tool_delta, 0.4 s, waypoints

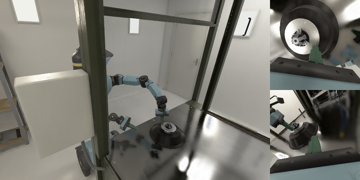R 40 741 865, 91 27 -32, -39 26 -88, 0. L 268 730 944, 12 98 -12, -98 14 13, 0. Camera 841, 2 42 91, 100 -4 0

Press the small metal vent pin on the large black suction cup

R500500500 L499501508
